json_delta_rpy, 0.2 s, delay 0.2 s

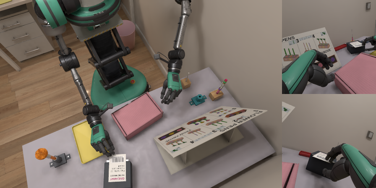R 690 -267 75, 78 10 -62, 61 -33 72, 26, tips 15 27 125, 23 67 125, 6 68 125, -10 40 66, -21 39 59. L 619 66 140, 18 -55 -81, -89 26 -37, 19, tips 15 -30 124, 24 -64 125, 6 -64 126, -10 -41 66, -22 -39 60. Camera 924 -206 950, -42 21 -88, 51 86 -4

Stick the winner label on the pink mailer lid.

{"right": {"position": {"x": 1.4, "y": -0.6, "z": -1.6}}, "left": {"position": {"x": 0.0, "y": -0.1, "z": 0.0}, "grip": 0.21}}
